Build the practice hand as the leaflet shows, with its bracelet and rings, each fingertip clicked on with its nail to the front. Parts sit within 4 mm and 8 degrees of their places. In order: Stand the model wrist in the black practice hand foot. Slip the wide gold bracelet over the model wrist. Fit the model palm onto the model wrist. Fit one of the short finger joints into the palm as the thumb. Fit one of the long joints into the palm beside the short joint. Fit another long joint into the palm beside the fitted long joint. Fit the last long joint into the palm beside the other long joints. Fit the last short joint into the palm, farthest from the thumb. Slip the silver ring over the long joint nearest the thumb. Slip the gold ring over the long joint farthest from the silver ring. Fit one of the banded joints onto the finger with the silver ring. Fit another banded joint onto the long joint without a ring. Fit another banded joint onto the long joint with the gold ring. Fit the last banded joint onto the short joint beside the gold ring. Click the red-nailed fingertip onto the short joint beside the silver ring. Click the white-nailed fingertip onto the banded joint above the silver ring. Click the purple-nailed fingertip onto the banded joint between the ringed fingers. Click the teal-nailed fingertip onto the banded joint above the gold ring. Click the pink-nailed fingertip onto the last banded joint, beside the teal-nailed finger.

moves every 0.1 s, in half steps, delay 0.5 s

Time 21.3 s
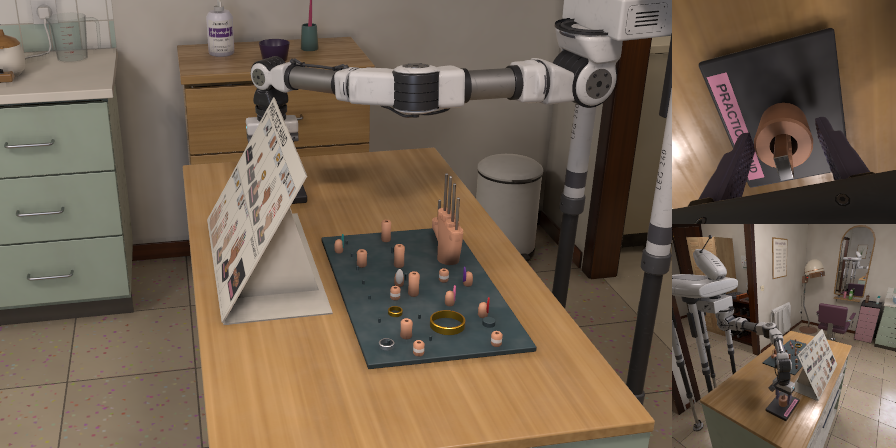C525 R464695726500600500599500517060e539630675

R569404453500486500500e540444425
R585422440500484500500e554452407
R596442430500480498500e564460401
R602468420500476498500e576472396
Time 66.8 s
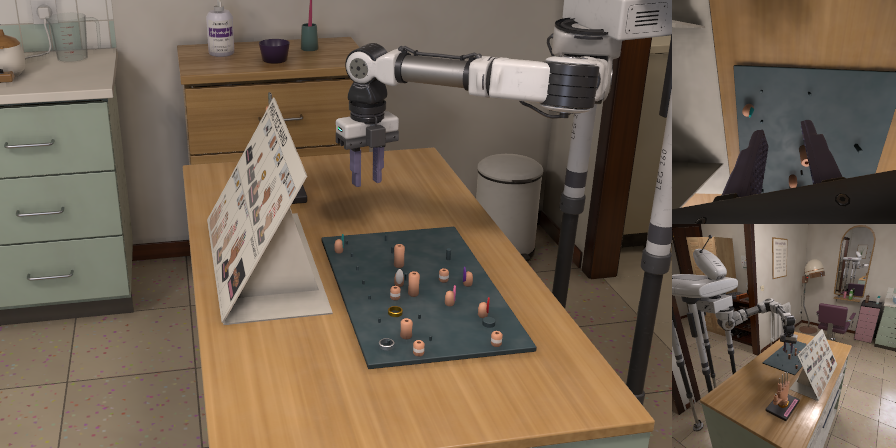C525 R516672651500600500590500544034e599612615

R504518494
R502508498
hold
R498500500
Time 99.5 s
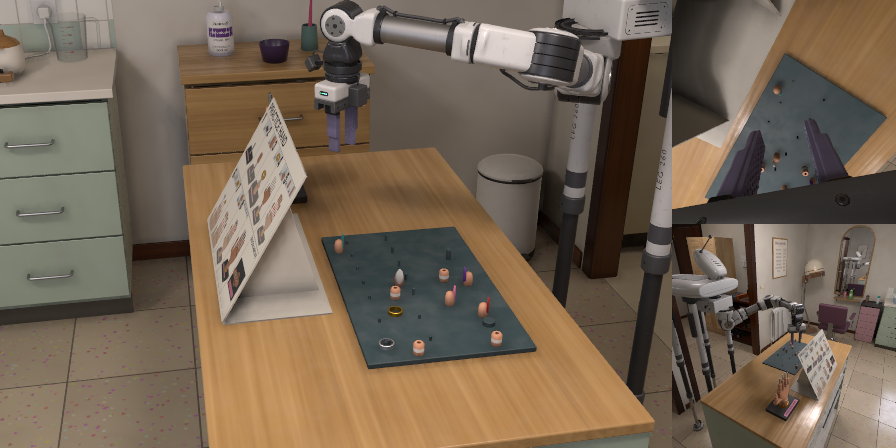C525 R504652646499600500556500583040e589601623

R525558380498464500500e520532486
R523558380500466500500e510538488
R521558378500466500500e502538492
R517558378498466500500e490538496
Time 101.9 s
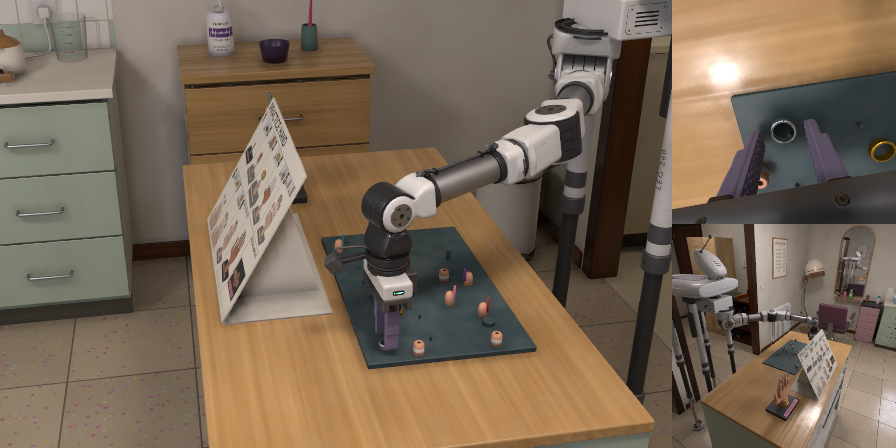C525 R520701561500600500475500597040e592632615

hold
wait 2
R500488500
R500476504
R504464520500506500500
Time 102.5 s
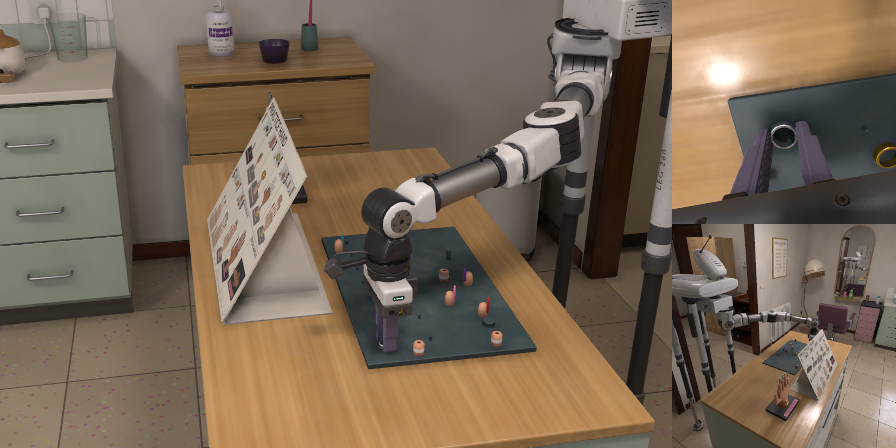C525 R520703561500600500475500597024e592634615

R507460542500512500500e544464485
R512458574500518500500e568456481
R516460604502522500500e576456484
R515462624502528500500e566458487
R511462630502530500500e552464493
R507462632502532500500e536464499
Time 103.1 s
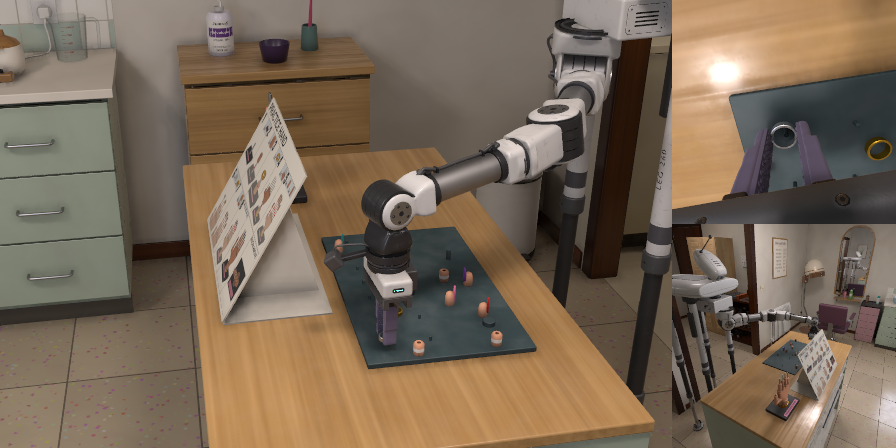C525 R520698564500600499477501597024e597629613

R503462630502532498500e520466502
R499462632502532498500e506472504
R493462632502532500500e494472506
R489462632502534500500e480476508
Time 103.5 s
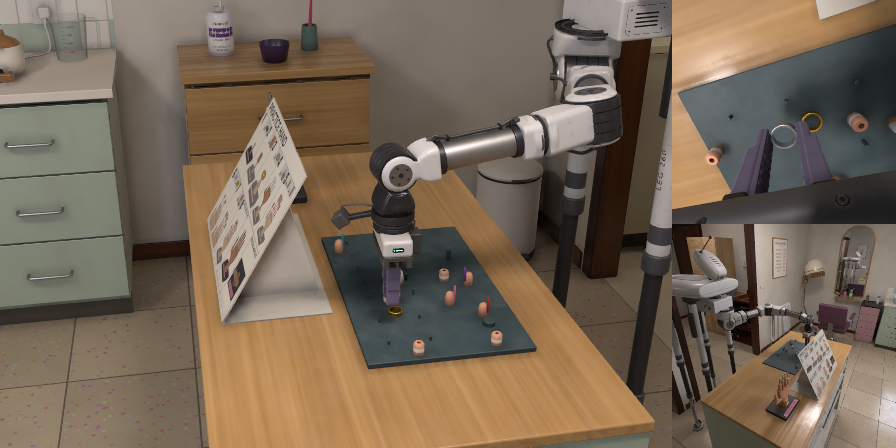C525 R523691582500600499491501600024e608622611

R483460630502534500500e466476511
R479460630502534498500e452478515
R473460627502534498500e442478519
R467460625502534500500e434480523
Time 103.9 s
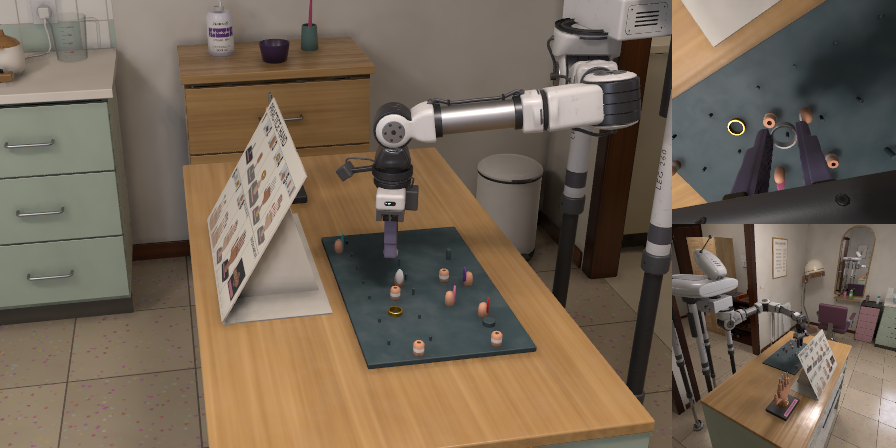C525 R524682613500600499516501599024e613614611

R465462625500534500500e425482528
R459462623500532500500e419484534
R455462623500532500500e413484542
R449460619502534500500e409484552
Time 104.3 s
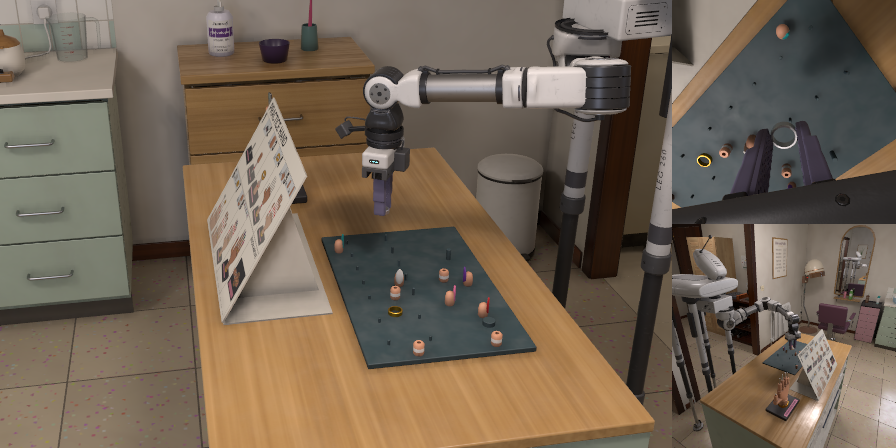C525 R521675636500600499537501593024e608610613

R446460617500534500500e409484560
R440462615500532500500e409488568
R436462613500532500500e408492576
R432462611502532502500e412494584
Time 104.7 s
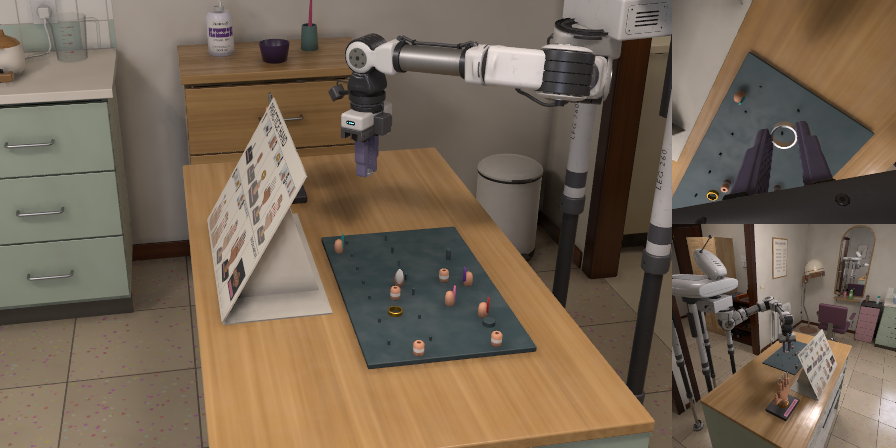C525 R513667662500600499558500581024e592606619

R430462609500532502500e418494592
R426462606500532502500e422496602
R420464602500532500500e426498612
R416468600500532500500e431502625
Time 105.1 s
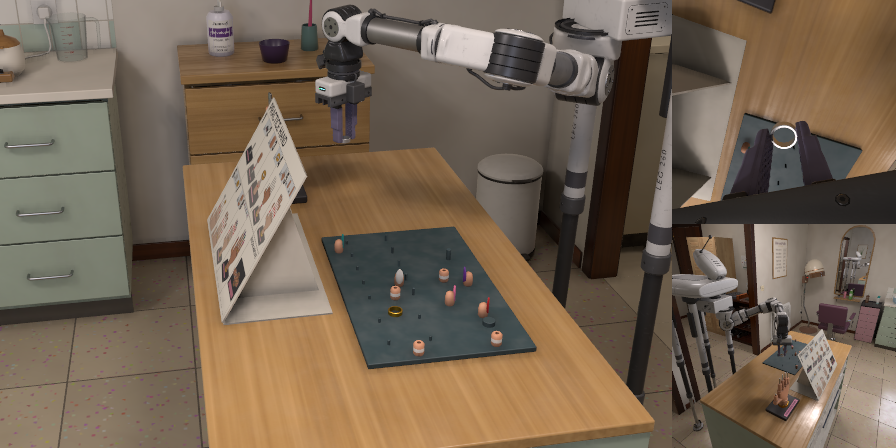C525 R502659686500600499576500565024e573603632

R414472596500530502500e439506633
R420488586500528502500e451514631
R430502571500524502500
R449510549500516502500
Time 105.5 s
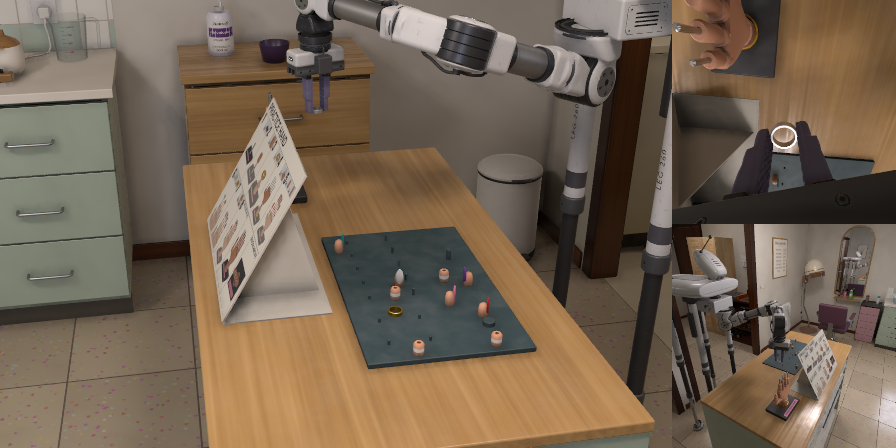C525 R487650709500600500589500546024e555602651

R467510527500508502500
R484506510500504502500
R492502502
R496500500500500502500
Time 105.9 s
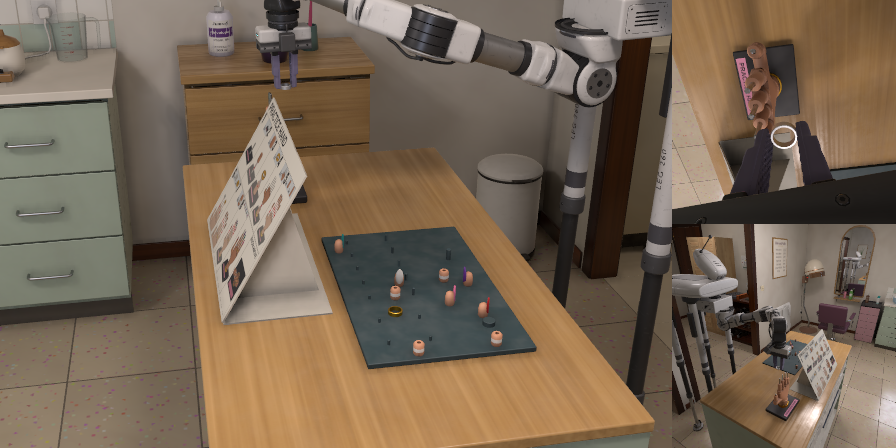C525 R471645729501600500597499526024e542603678

hold
hold
hold
R502508496498500500500
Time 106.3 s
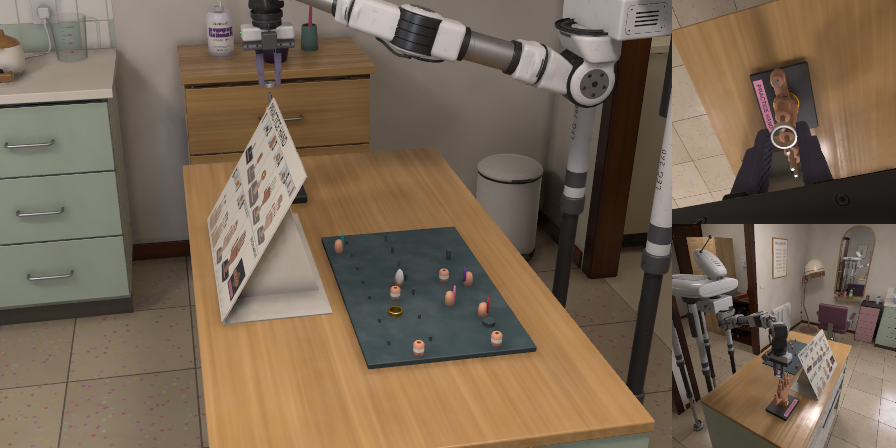C525 R463647736501600500598499517024e539606692

R502518494494500498500
R502526496490500498500
R500528500486500498500
R500530500482500498500
R500528502478500498500
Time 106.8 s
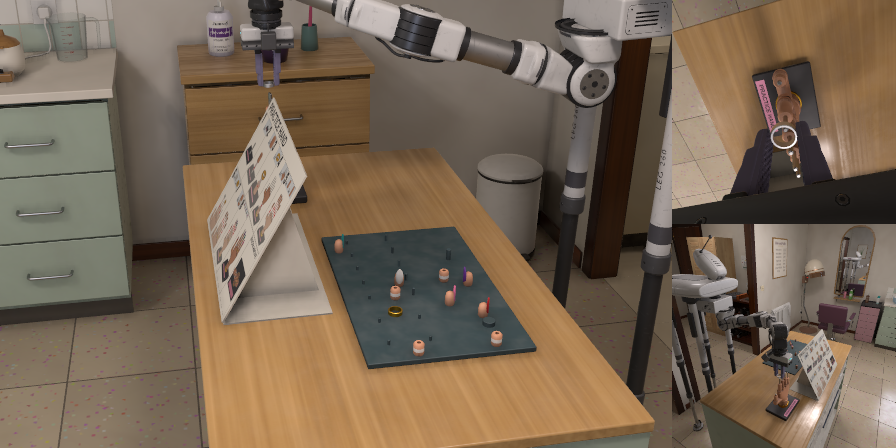C525 R463647736500600500598500517024e539606692

R500526502476500497500
R498520502478500498500
R500516502486500498500
R500512500
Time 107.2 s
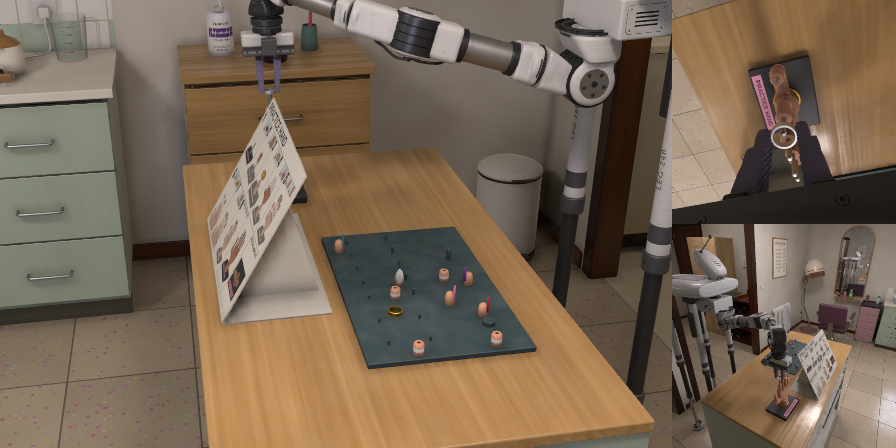C525 R463651736501600494599500517024e539608694

R500506496
R500504492502500500500
R500504496514500502500e499494462
R500506498526500503500
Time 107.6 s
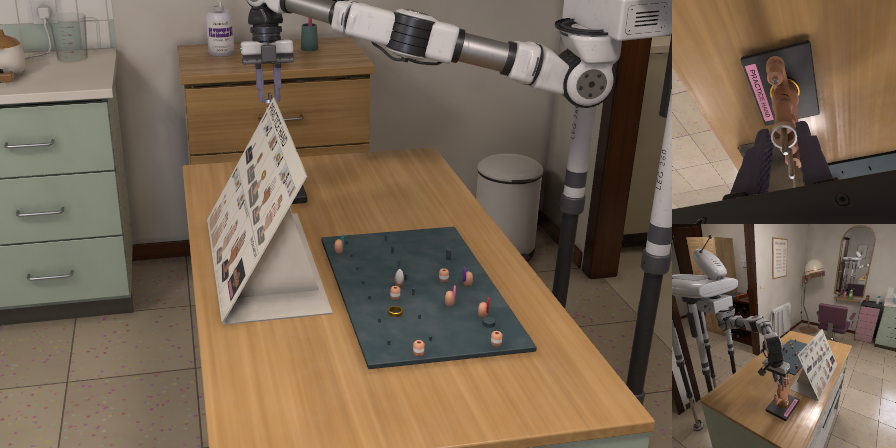C525 R463657736503597477599501517024e538611704

R502504498534500505500
R502506500532500505500
R500506502522500502500
R500506502
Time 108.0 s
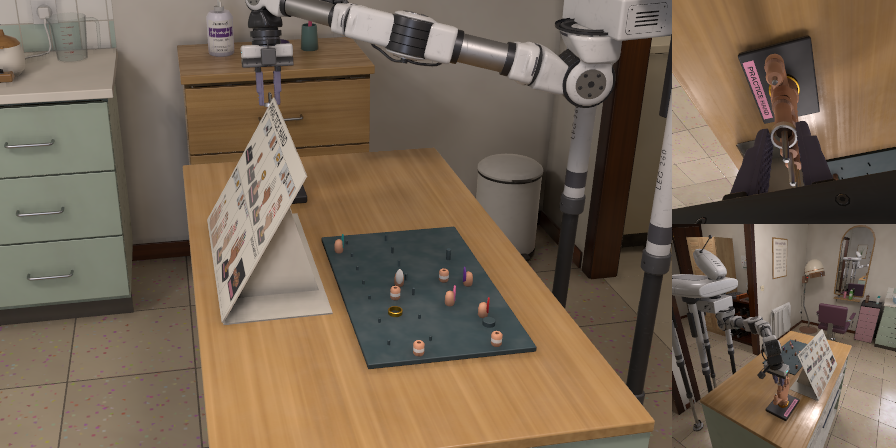C525 R463658736504597476599501517024e538611703

R500504502
hold
hold
hold
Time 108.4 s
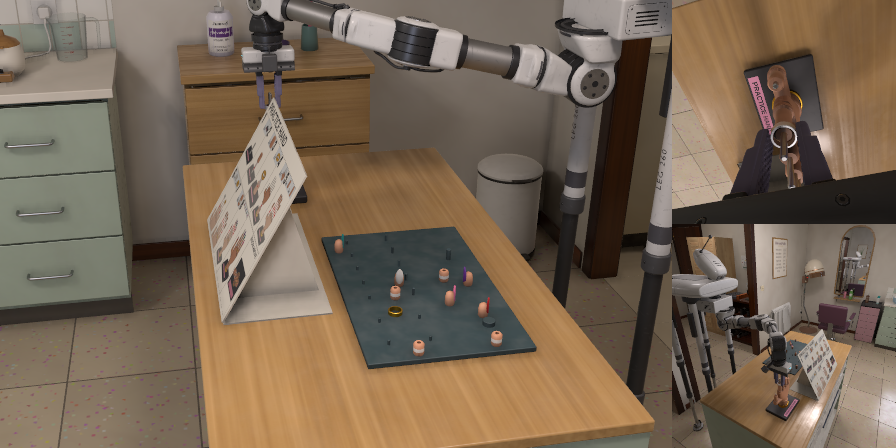C525 R463659735500600496599500517024e538612689

R500510500
R500520500e500504496
R500532500e500506494
R500536500
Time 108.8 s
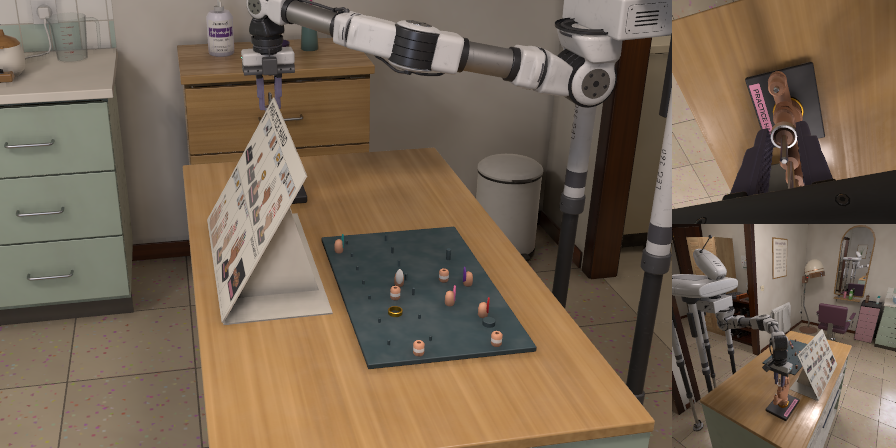C525 R463660736500600500599500517024e538613687

R500532500
R500522500500500502511
R500512500
R500506500500500500500
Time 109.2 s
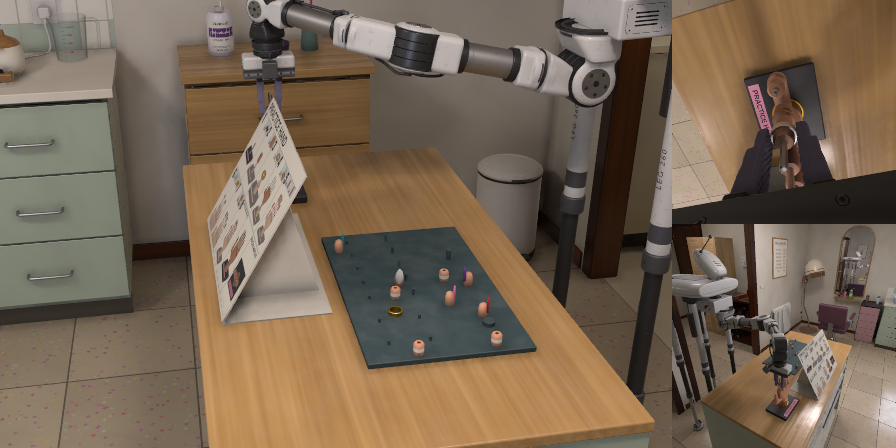C525 R463664736500600500599500517024e538613686

hold
hold
hold
hold
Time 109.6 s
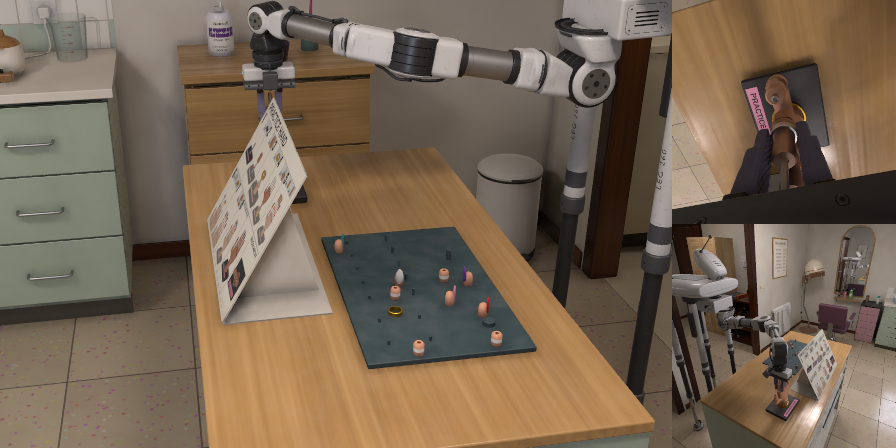C525 R463669736500600500599500517025e538615685

hold
R500488500
R500472500
R500442500
R502420500500500500504
R504412498e508456516
R508422490e510458506
